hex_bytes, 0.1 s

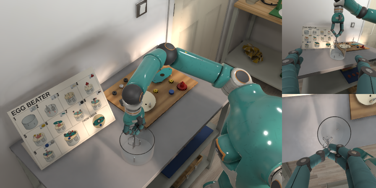R -27 958 719, 1 100 8, 77 -6 63, 0, tips 0 -6 144, 12 7 146, -12 3 144. L 65 972 425, -48 7 87, 88 0 48, 126, tips 0 75 145, 12 -74 147, -12 -74 147. Base. Camera 1170, 0 72 70, 100 0 0

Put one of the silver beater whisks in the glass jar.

7E87FA8817E482181EFFF800800800800800800800800800800800800800800800000800800800800800800800800800800800800
